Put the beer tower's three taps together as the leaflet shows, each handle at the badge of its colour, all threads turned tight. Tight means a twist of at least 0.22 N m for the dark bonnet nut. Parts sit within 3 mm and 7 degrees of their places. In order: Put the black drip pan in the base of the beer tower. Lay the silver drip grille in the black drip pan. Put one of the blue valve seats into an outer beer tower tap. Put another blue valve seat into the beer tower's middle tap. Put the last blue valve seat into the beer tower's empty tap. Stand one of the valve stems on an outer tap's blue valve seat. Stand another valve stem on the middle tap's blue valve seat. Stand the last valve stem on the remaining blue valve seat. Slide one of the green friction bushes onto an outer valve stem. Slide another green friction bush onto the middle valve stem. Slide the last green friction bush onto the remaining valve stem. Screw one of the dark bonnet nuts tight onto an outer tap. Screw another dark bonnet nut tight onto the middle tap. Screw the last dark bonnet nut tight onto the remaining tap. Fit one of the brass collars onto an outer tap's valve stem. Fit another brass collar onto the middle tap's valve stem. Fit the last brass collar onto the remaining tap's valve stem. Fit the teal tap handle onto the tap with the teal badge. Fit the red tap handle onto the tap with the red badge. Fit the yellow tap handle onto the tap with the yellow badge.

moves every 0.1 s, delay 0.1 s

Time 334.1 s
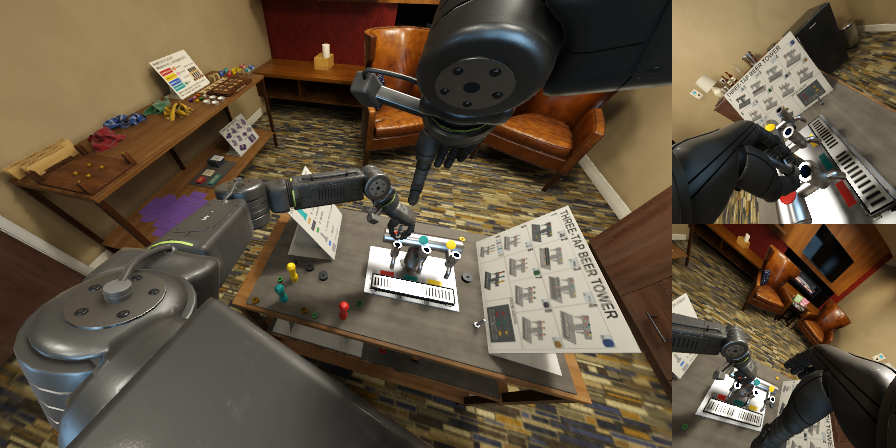C551 R528553315500600500550500587081t513490603i518589604m503590605r489590602l476588586e569488242 L544635348500600500401500513010t513474604i520451605m506452605r491465547l482465543e450585331

L501507497
L499501499500500500500
hold
hold
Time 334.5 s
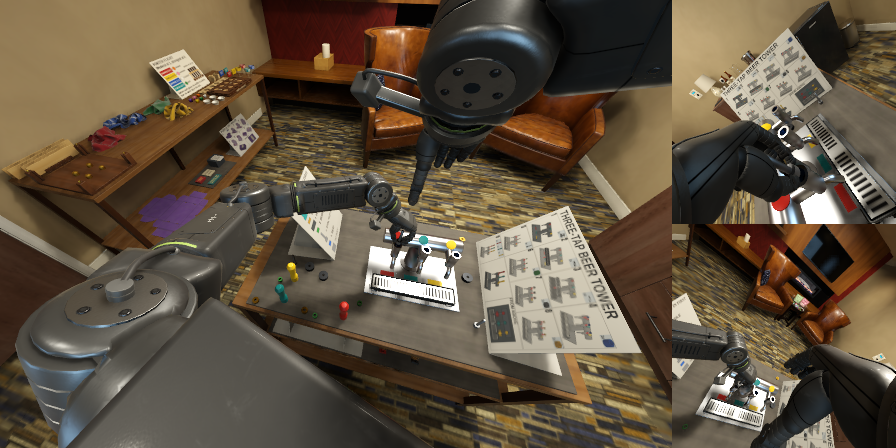C551 R528553315500600500550500587081t513490603i518589604m503590605r489590602l476588586e569488242 L544637348500600500401500513010t513474604i520451605m506452605r491465547l482465543e452585331

Lt500489497m499504499r500499499
L500500498
L500501498
L500503498
L500504499
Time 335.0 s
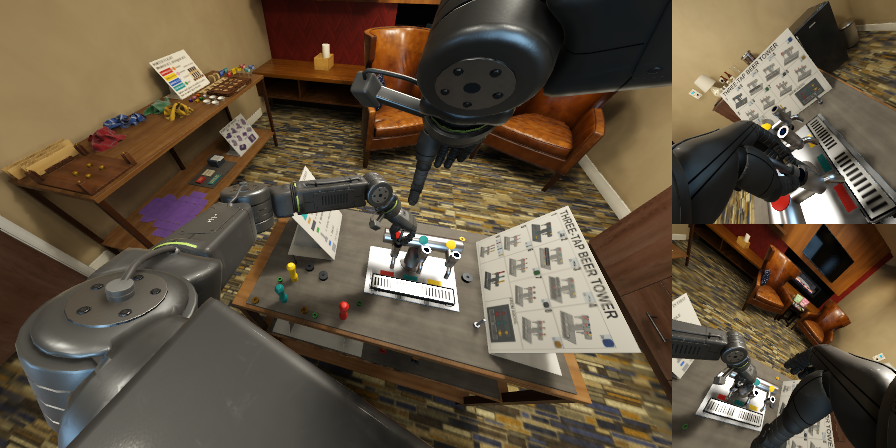C551 R528553315500600500550500587081t513490603i518589604m503590605r489590602l476588586e569488242 L544637348500600500401500513009t513473604i520451605m505452605r492464547l482465543e451586330

L500504499
L500503499
L500503498
L500503498
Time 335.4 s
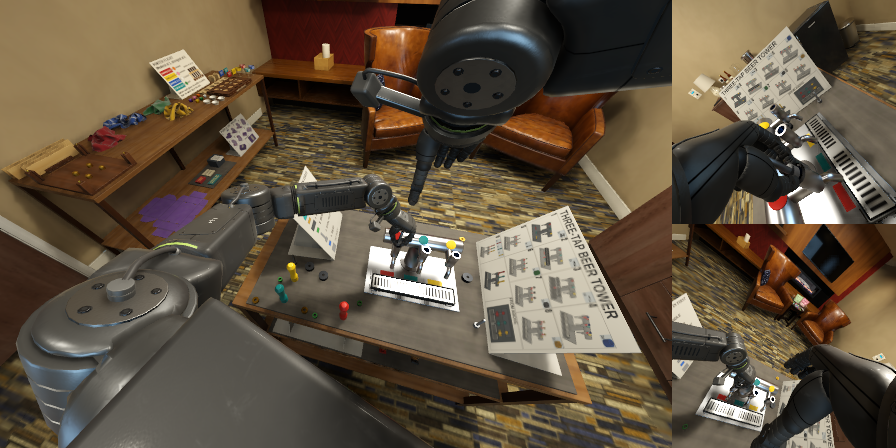C551 R528553315500600500550500587081t513490603i518589604m503590605r489590602l476588586e569488242 L544639348500600500401500513009t513473604i520451605m505452606r492464547l482465543e452587330

L500503498
L500504499
hold
L500499499
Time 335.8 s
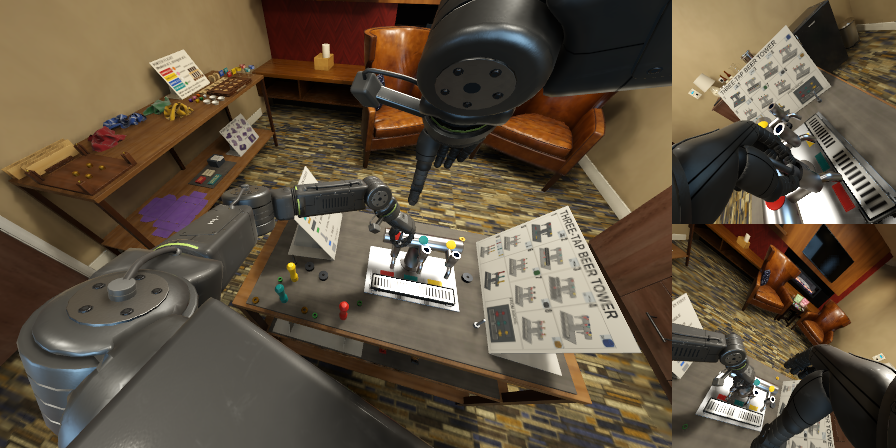C551 R528553315500600500550500587081t513490603i518589604m503590605r489590602l476588586e569488242 L544640348500600500401500513009t512473604i520451605m505452605r492464547l482465543e452587330

hold
hold
hold
hold
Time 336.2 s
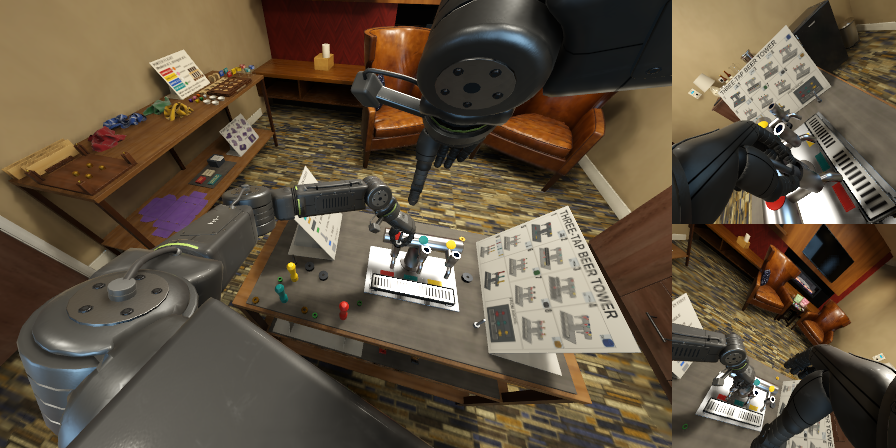C551 R529553315500600500550500587081t513490603i518589604m503590605r489590602l476588586e569488242 L544640348500600500401500513009t513473604i520451605m505452605r492464547l482465543e452587330

hold
Lt501494498i499504499m500503499
Lt500499500i500501500m500501500
Lt500501500i500499500m500499500
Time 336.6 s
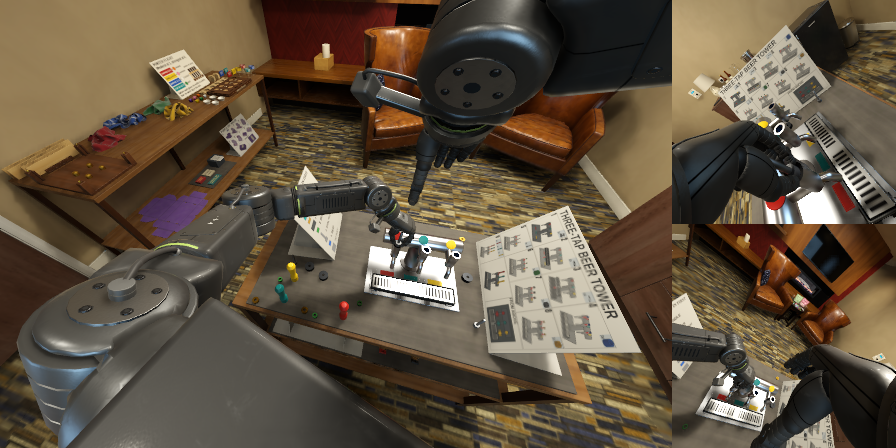C551 R528553315500600500550500587081t513490603i518589604m503590605r489590602l476588586e569488242 L544640348500600500401500513010t513474604i520451606m505452606r492464547l482465543e452587330

Lt500501500i500498500m500498500
Lt500502500i500498500m500497500
Lt500502500i500497500m500497500
Lt500507500i500492500m500490500r500501502l500500501
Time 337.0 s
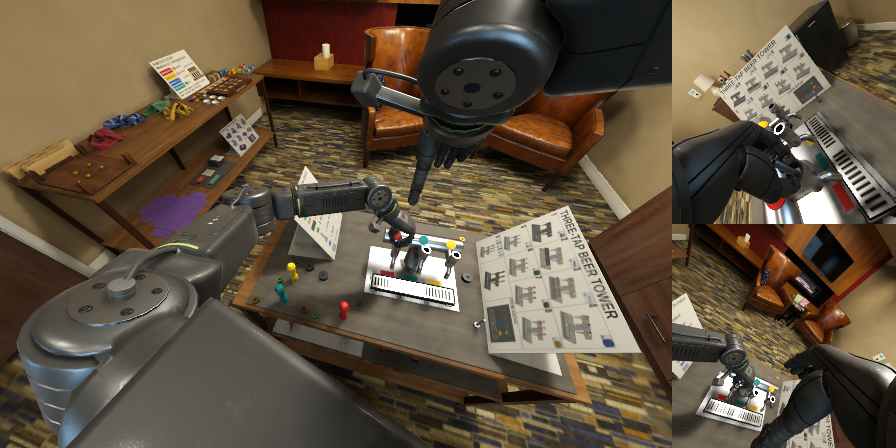C551 R528553315500600500550500587081t513490603i518589604m503590605r489590602l476588586e569488242 L544640348500600500401500513015t512476605i521448606m505449605r492464547l482465543e452587330

Lt500510500i500488500m500485500r500501503l500501503
Lt500507500m500489500r500502506l501502504
Li499495500l501501504
Lr500500503l500500503
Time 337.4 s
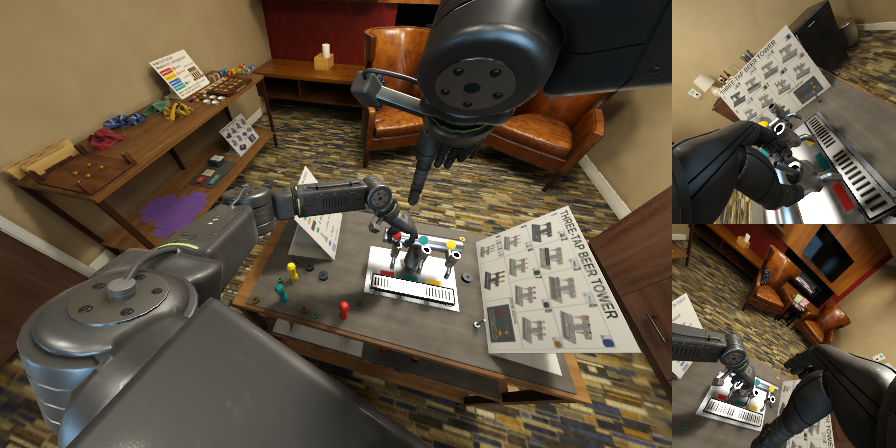C551 R528553315500600500550500587081t513490603i518589604m503590605r489590602l476588586e569488242 L544640348500600500401500513036t512485605i520437606m505436606r492466552l482467547e452587330

Lr500500502l500500502
Lr500500502
Lm500501500l500500501
L500494498r500500501l500500501
L500482498r500500501
L498471501
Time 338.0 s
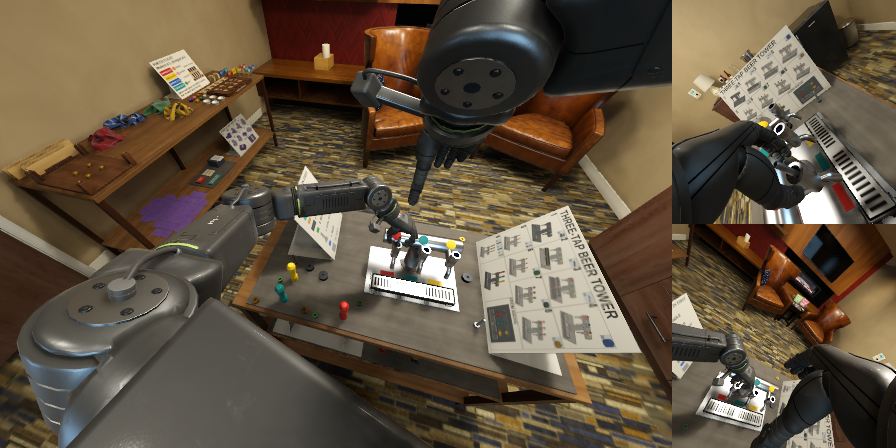C551 R528553315500600500550500587081t513490603i518589604m503590605r489590602l476588586e569488242 L544639348500600500401500513036t512485605i520437606m505436606r492466555l482467549e451586330

L493469508
L482474517
L466478528500501499500
L450482536501501499500
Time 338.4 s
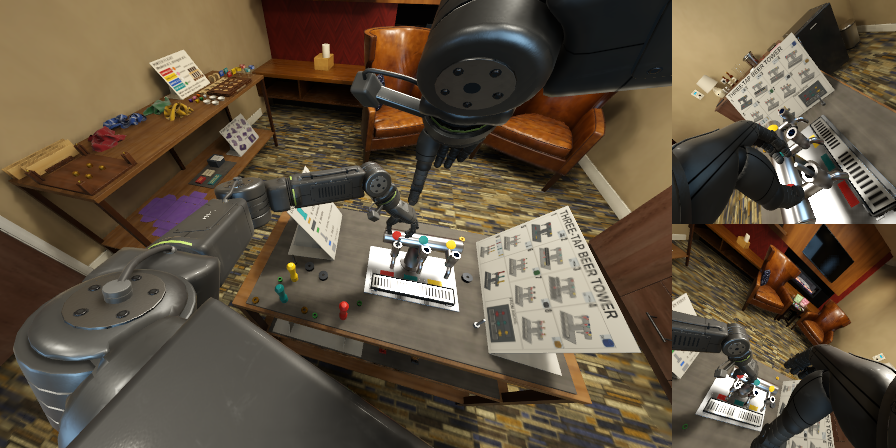C551 R528553315500600500550500587081t513490603i518589604m503590605r489590602l476588586e569488242 L540629352500600500401500513036t512485605i520437606m505437606r492466555l482467550e446582332

L439483537502500499500
L434483533e457486496
L432484529502500500500e456484493
L431484526502500499500
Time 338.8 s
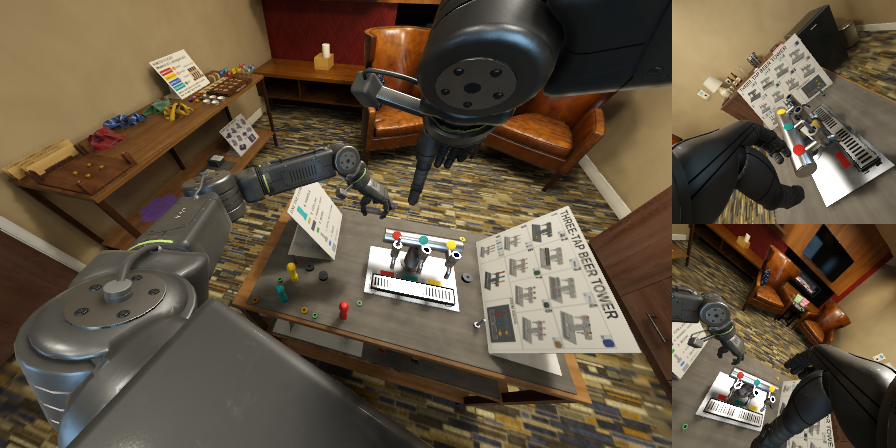C551 R528553315500600500550500587081t513490603i518589604m503590605r489590602l476588586e569488242 L519623365502600502401501514036t512485605i520437606m505437606r492466555l482467550e431577330

L431486524
L430487522501500500500
L428490520501500500500
L427492518
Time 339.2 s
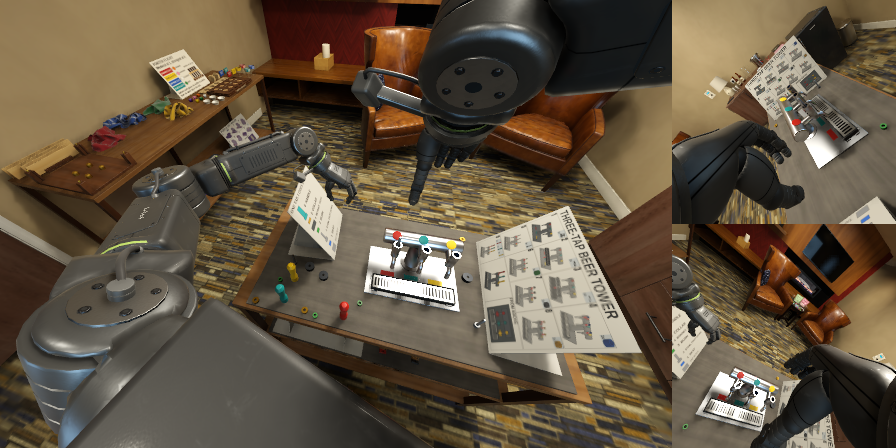C551 R529553315500600500550500587081t513490603i518589604m503590605r489590602l476588586e570488242 L494618375503600504401502514036t512485605i520437606m505437606r492466555l482467550e416572325

L426496515
L426500512
L426507509e479489487
L429515504
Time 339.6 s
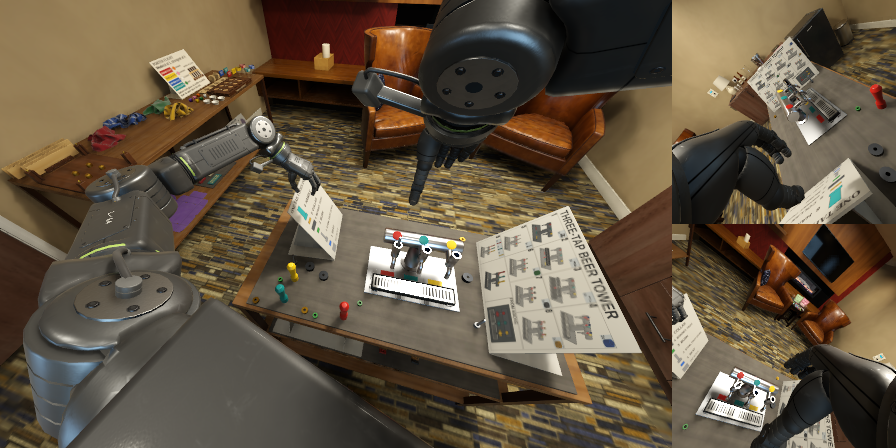C551 R529553315500600500550500587081t513490603i518589604m503590605r489590602l476588586e570488242 L467617381504600505401503514036t512485605i520437606m505437606r492466555l482467550e406568319

L436526498
L448539491499501502500
L465551483
L483560477498500502500
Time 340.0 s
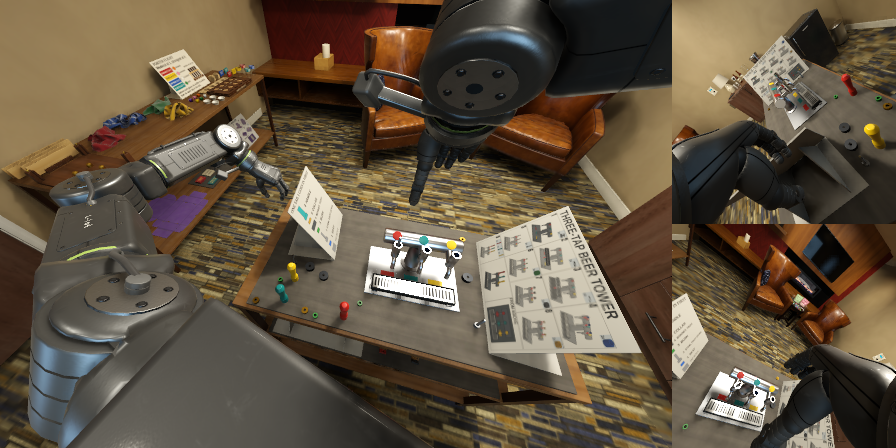C551 R529553315500600500550500587081t513490603i518589604m503590605r489590602l476588586e570488242 L445628380503600504401502514036t512485605i520437606m505437606r492466555l482467550e401569315

L500564473
L514565471498500501500
L524564470499500501500
L530562470499500502500e514527501
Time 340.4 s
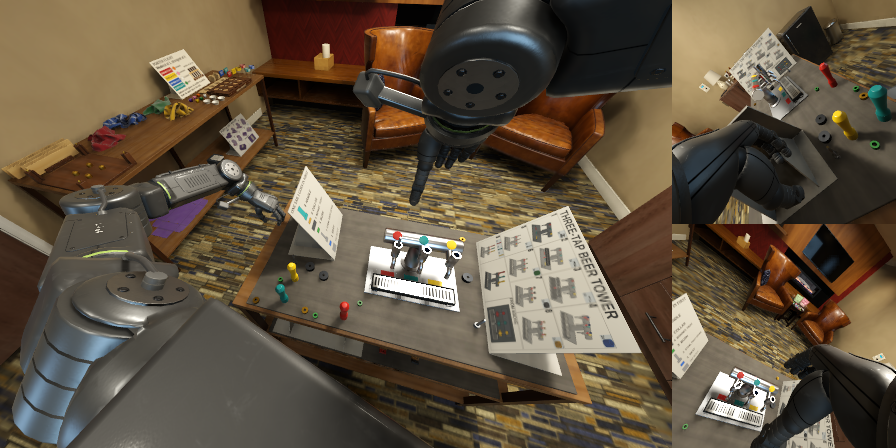C551 R529553315500600500550500587081t513490603i518589604m503590605r489590602l476588586e570488242 L445651371502600502401502514036t512485605i520437606m505437606r492466555l482467550e403577313

L533559471499500501500e517528501
L531552475499500501500
L522543482
L512532490
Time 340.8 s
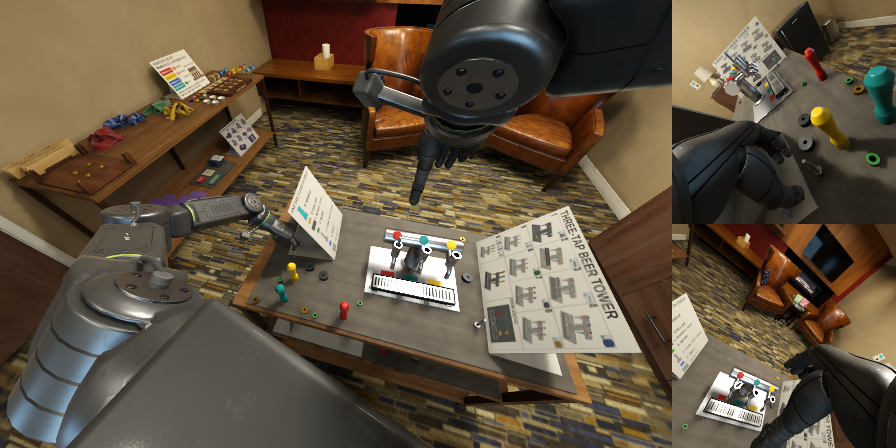C551 R529553315500600500550500587081t513490603i518589604m503590605r489590602l476588586e570488242 L456673362500600500401500514036t512485605i520437606m505437606r492466555l482467550e409587314

L505517495
hold
L500500498
hold
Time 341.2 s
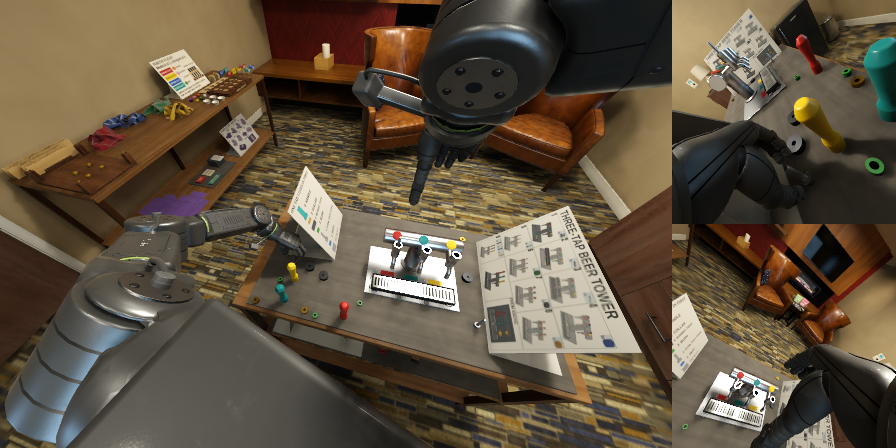C551 R529553315500600500550500587081t513490603i518589604m503590605r489590602l476588586e570488242 L458679360500600500401500514036t512485605i520437606m505437606r492466555l482467550e411590313

hold
L501507499
L501514498
L501519498
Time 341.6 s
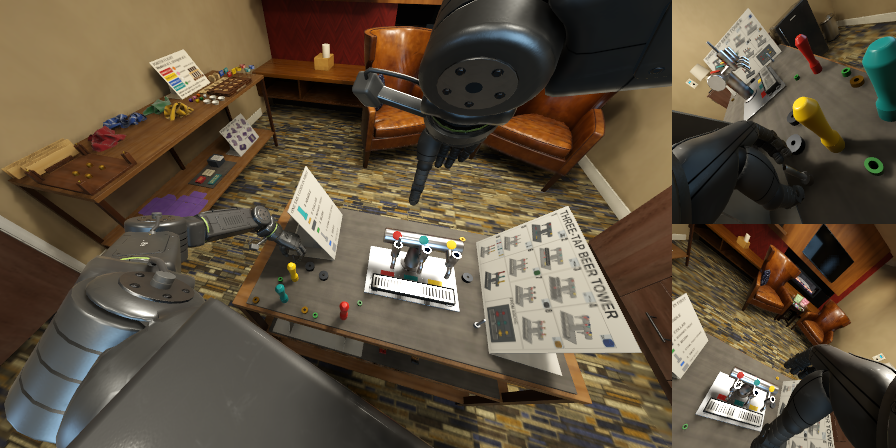C551 R529553315500600500550500587081t513490603i518589604m503590605r489590602l476588586e570488242 L458681360500600500401500514036t512485605i520437606m505437606r492466555l482467550e413592313

L500518498
L500515499
L500512498
L500507498
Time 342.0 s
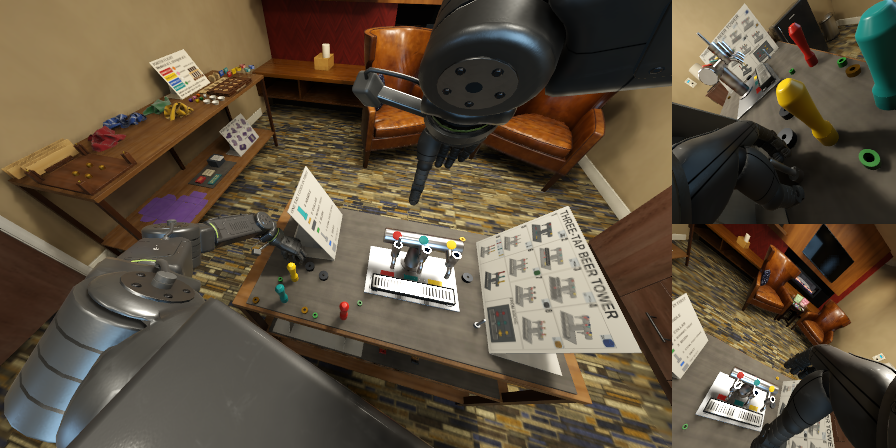C551 R529553315500600500550500587081t513490603i518589604m503590605r489590602l476588586e570488242 L458687360500600500401501514036t512485605i520437606m505437606r492466555l482467550e417596313

hold
hold
hold
Lt500497500i500504500m500503500
Lt500494500i500506500m500505500
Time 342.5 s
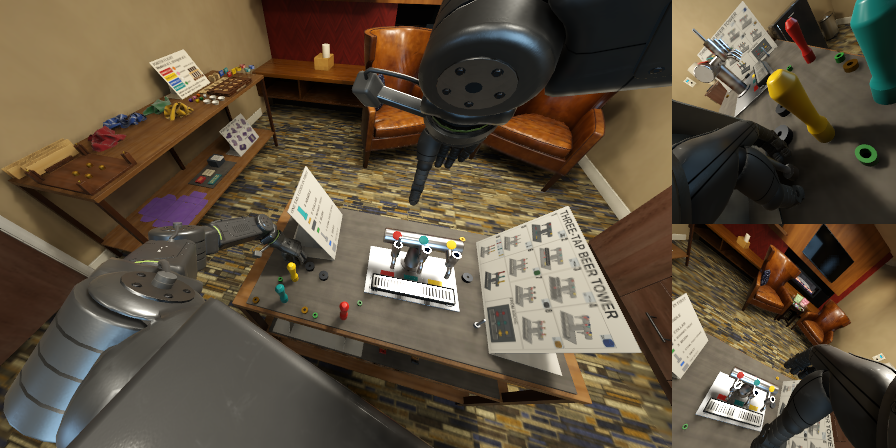C551 R529553315500600500550500587081t513490603i518589604m503590605r489590602l476588586e570488242 L458689360500600500401500514034t512484605i520437606m505437606r492466555l482467550e418597313

Li500506500m500505500
Lt500495500i500506500m500506500
Lt500495500i500506500m500506500
Lt500495500i500507500m500506500
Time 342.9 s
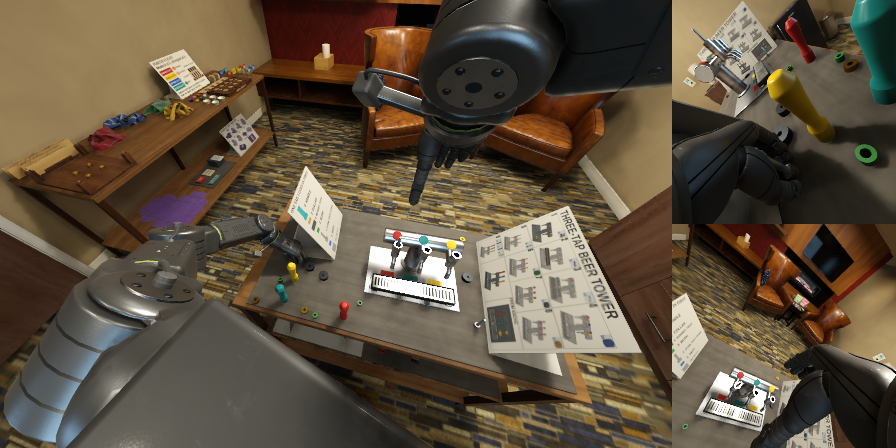C551 R529553315500600500550500587081t513490603i518589604m503590605r489590602l476588586e570488242 L458689360500600500401500514020t512478605i520445606m505445606r492466555l482467550e418597313

Lt500495500i500507500m500506500
Lt500495500i500507500m500506500
Lt500495500m500506500
Lt500497499i500503499m500501499
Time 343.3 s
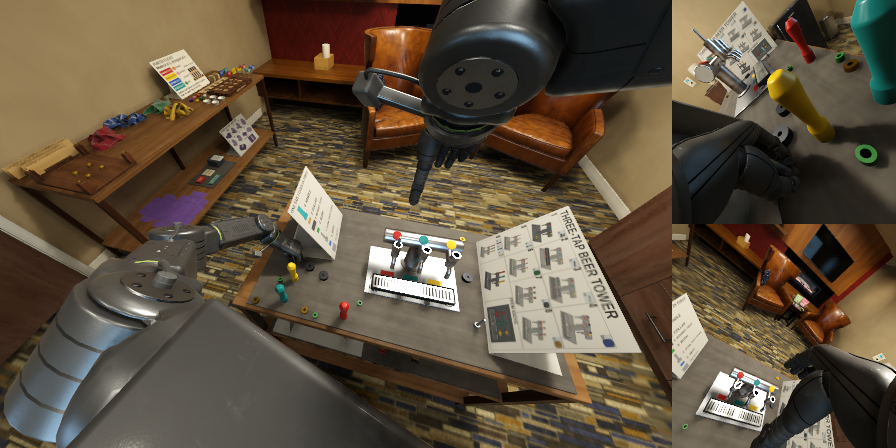C551 R529553315500600500550500587081t513490603i518589604m503590605r489590602l476588586e570488242 L458689360500600500401500514011t512475605i520452607m505451606r492466555l482467550e417597313

Lt501492498i499505498m500503498r500500499
Lt501488496i499506497m500504497r500500497l501500498
L500497499t501487496m500505498
L498487501i498507498m500506498
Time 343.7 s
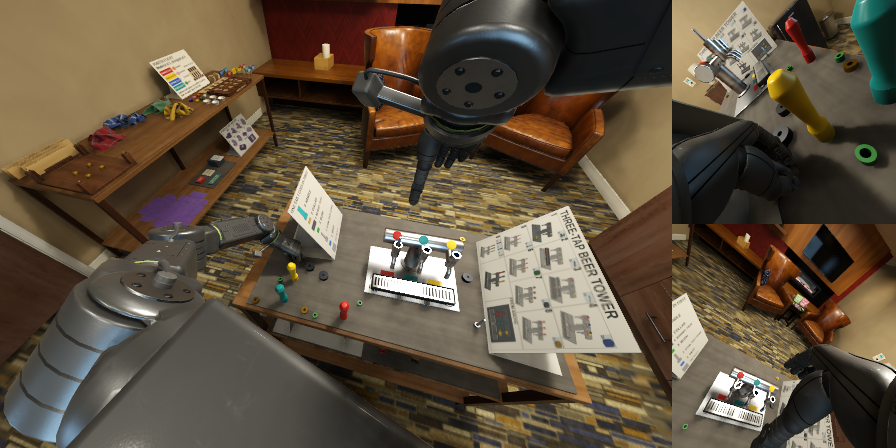C551 R529553315500600500550500587081t513490603i518589604m503590605r489590602l476588586e570488242 L458689360500600500401500514009t512473605i521452606m505451605r492466553l482467548e417597313

L495474504r500500498l500500498
L486460511500499500500m500507497r500500498
L477450517500498500500e478469505
L472443522500498500500t502488496r500500498l500499498e479466505
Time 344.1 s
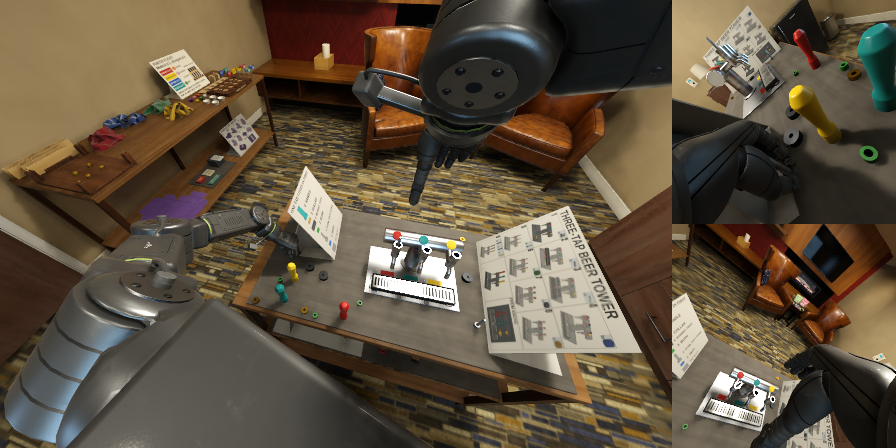C551 R529553315500600500550500587081t513490603i518589604m503590605r489590602l476588586e570488242 L453676364500600500401500513009t512473605i520452606m505451606r492466551l482467546e410589314

L472439523500498500500e481466504
L476437523500498500500e485469503
L480434522500498500500r500499498l500499498e487470502
L487432520499497500500e490472502
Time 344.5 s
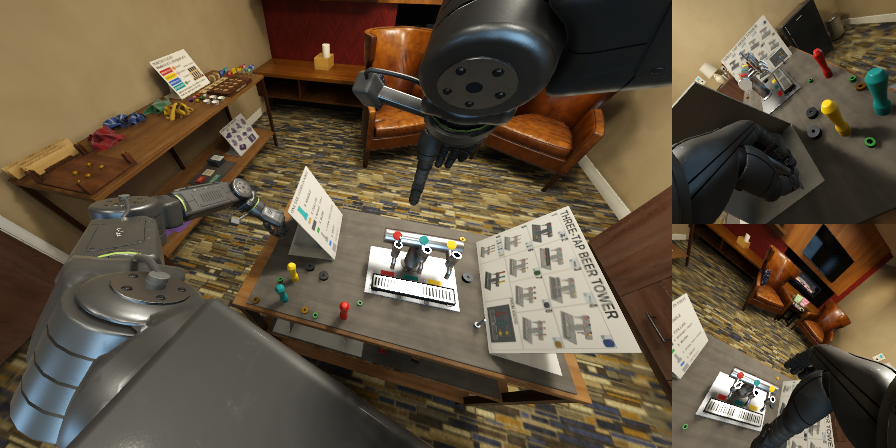C551 R529553315500600500550500587081t513490603i518589604m503590605r489590602l476588586e570488242 L444654373500600501401500511009t512473605i520452606m505451606r492466549l482466544e404577314

L496431518499497500500
L509433513500497500500
L523436507500497500500r500499499
L538444500500497500500
